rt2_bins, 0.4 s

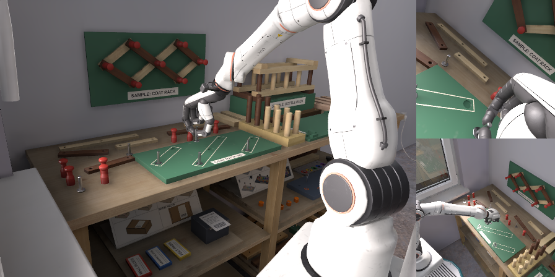R 649 -212 80, 3 0 -100, 99 -11 3, 0, tips 24 52 154, 26 78 157, 9 63 91, -15 60 82, -31 59 74. Base. Camera -38 579 444, 59 -74 -34, -77 -63 3

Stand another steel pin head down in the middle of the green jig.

0 113 85 108 127 127 136 255 128 128 128 128 128 128 128 128 128 128 128 128 128 128 128 128 128 128
